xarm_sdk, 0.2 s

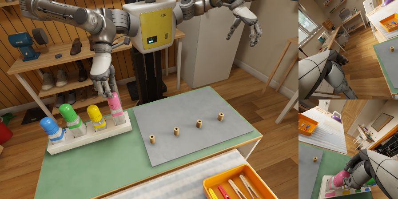R 524 -416 1053, 1 0 -100, 81 -58 1, 19, tips 16 33 134, 26 69 135, 7 67 131, -11 44 71. L 528 244 1096, 0 0 -100, -96 -29 0, 104, tips 9 10 133, 25 -112 135, 7 -113 135, -11 -113 131. Base. Camera 1024 -445 1413, -70 26 -66, 42 90 -9
right.set_servo_cartesian([524.1, -416.5, 1052.5, 179.3, -0.2, 54.5])
right.set_gripper_position(152)
right.move_thumb(15.7, 33.0, 133.7)
right.move_index(25.6, 68.7, 135.2)
right.move_middle(6.6, 66.8, 130.8)
right.move_ring(-10.8, 43.5, 71.3)
left.set_servo_cartesian([528.5, 243.6, 1096.1, -179.8, 0.0, -73.2])
left.set_gripper_position(850)
left.move_thumb(8.8, 9.9, 133.1)
left.move_index(24.9, -112.5, 134.8)
left.move_middle(6.5, -112.6, 135.3)
left.move_ring(-11.4, -113.3, 131.3)
base.move(0.0, 0.0, 0.0)

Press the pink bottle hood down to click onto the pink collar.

right.set_servo_cartesian([523.0, -417.1, 1043.9, 180.1, 0.0, 54.4])
right.set_gripper_position(19)
right.move_thumb(15.6, 39.4, 131.9)
right.move_index(25.6, 65.8, 134.1)
right.move_middle(6.8, 68.7, 134.4)
right.move_ring(-10.8, 43.5, 68.5)
left.set_servo_cartesian([530.3, 242.6, 1095.9, -179.9, 0.1, -73.2])
base.move(-0.1, 0.1, 0.0)
